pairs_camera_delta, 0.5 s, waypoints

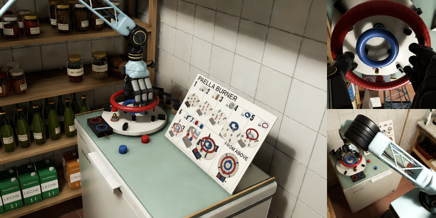R -127 -52 1463, -5 90 43, 54 39 -74, 127, tips 0 -75 178, 30 68 179, 0 75 178, -30 68 179. Base. Camera 1623, 5 -89 -46

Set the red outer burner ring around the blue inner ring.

position x=-2 y=+7 z=+9 rotation rx=+0.4 ry=+0.4 rz=+0.3 grip=+23 thumb thumb_x=+0 thumb_y=-20 thumb_z=-7 index index_x=+0 index_y=+15 index_z=-3 middle middle_x=+0 middle_y=+3 middle_z=-1 ring ring_x=+0 ring_y=+14 ring_z=-3 | base forward=+0 left=+0 turn_left=+0.0
